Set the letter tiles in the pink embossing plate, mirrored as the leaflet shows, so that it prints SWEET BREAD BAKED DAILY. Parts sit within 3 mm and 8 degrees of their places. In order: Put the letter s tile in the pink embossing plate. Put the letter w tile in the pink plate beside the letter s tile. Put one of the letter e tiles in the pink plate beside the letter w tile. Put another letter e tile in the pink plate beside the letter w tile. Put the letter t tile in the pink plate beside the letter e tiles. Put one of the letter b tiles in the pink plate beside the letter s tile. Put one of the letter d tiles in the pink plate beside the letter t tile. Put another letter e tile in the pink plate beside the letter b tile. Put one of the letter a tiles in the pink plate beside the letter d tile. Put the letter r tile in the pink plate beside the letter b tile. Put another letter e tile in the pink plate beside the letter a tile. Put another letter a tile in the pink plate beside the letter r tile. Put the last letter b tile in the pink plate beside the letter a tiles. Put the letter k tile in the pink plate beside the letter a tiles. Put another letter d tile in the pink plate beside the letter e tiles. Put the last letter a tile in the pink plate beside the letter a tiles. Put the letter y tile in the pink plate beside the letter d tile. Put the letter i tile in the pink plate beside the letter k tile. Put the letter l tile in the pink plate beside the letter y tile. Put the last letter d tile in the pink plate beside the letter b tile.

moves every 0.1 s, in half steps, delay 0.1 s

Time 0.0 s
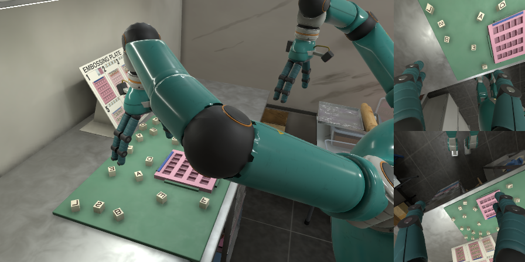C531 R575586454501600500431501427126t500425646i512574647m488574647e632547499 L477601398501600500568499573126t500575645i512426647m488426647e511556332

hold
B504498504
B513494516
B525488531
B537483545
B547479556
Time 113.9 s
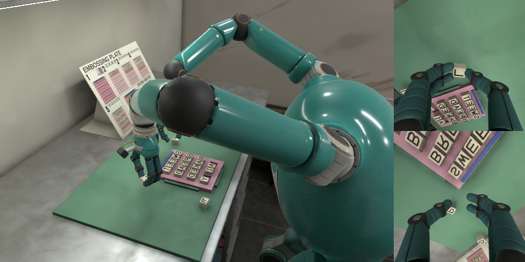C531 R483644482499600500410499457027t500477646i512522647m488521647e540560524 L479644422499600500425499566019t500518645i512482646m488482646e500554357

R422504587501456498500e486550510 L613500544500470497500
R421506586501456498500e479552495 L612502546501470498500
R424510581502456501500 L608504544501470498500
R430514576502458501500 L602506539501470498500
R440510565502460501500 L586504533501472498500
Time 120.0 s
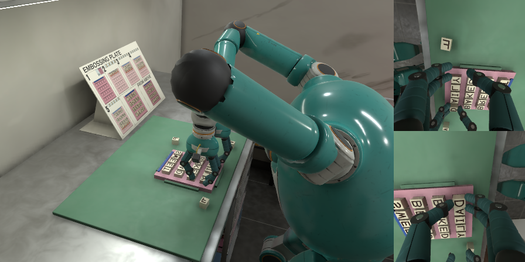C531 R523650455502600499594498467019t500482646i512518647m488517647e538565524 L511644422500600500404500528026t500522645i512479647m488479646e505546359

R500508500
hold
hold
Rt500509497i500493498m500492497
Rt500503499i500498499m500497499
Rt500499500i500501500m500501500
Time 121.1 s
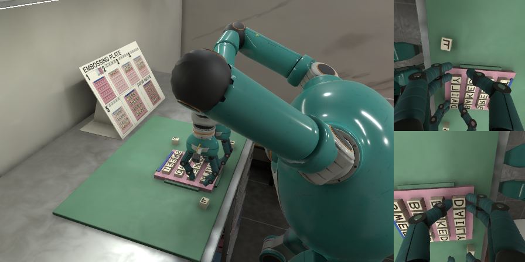C531 R523651455502600499594497467026t500478646i512521647m488521647e537566524 L511644422500600500404500528026t500522645i512479647m488479646e505546359

R500498500t500498500
R500484500
R500468500t500498500e509478501
R500460500t500500499e512474501
R500462500t500501500e512476501
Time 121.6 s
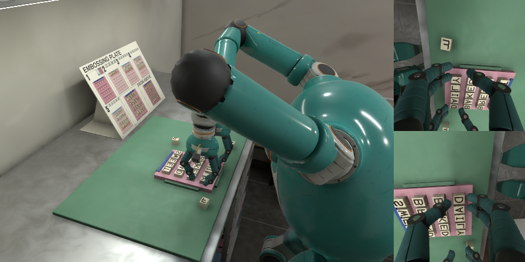C531 R524646455502600499594498467029t500476646i512522647m488522647e539562525 L511644422500600500404500528026t500522645i512479647m488479646e505546359

R498478499m500500499e506488502
R500494500
hold
hold
R499492516502500501500t500496500i500504499m500504500 L491492492t500504500i500496500m500496500
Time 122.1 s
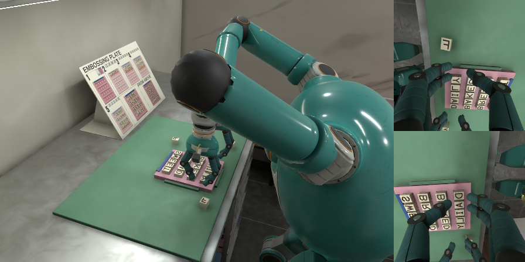C531 R523643455502600499594498467028t500477646i512522647m488522646e540561525 L511644422500600500404500528026t500522645i512479647m488479646e505546359

R495482535502500504500t500488500i500512499m500512500 L478482482t500513500i500487500m500487500
R490468559502500504500t500480500i500520500m500520500 L461466473t500521500i500479500m500480500e513510446
R487458581t500475500i500525500m500525500 L449454462499500502500t500526500i500474500m500474500e515522433
R486454597t500473500i500528500m500527500 L442450454t500527500i500472500m500472500e521520432
R485454602t500471500i500528500m500528500 L437450451t500529500i500472500m500472500e524516441
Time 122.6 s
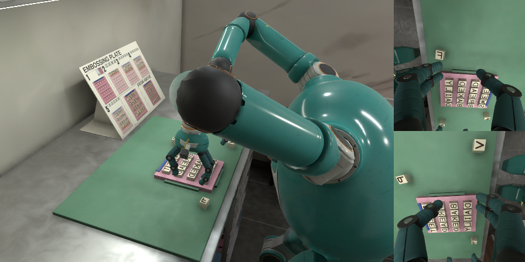C531 R521635470500600500594500467071t500455646i512543647m488543647e547558535 L502636416500600500404500529072t500545646i512457647m488457647e507549348

R486452600t500473499i500522500m500522500 L437448454t500527499i500478500m500478500e526508452
R488454591t500483499i500515500m500515500 L444452458t500517499i500485500m500486500
R490464571t500491499i500510499m500510499 L457462468i500490499m500490499
R492476546 L470474479
R497488522t500500499 L485488490
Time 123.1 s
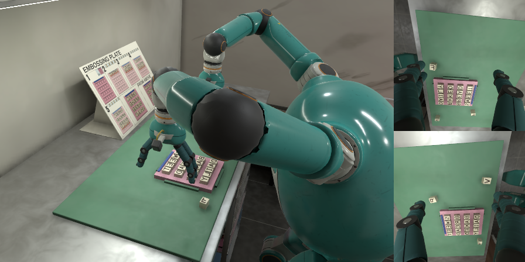C531 R518624493500600499595500467126t500424645i512573647m488573647e564557550 L488624405500600500404500529126t500575645i512427647m488428647e513551336

Rt500501500 L495496497
hold
hold
hold
hold
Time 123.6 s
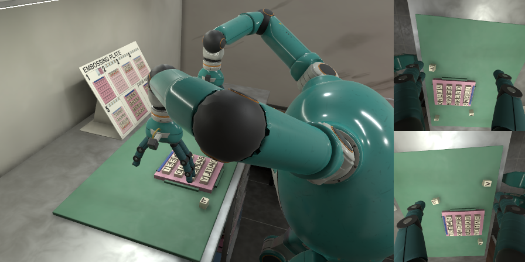C531 R517623494500600500594500467126t500425645i512574646m488574646e566558551 L487623404500600500404500529126t500575645i512426647m488426646e514552335

hold
hold
hold
hold
hold
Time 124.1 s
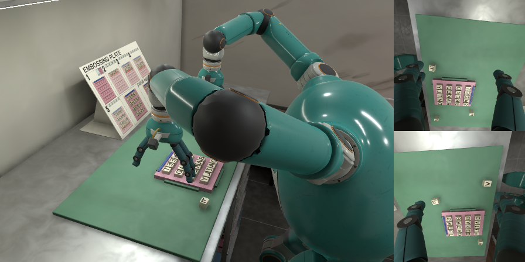C531 R517623494500600500594500467126t500425645i512574646m488574646e565557551 L487623404500600500404500529126t500575645i512426647m488426646e514552336

done
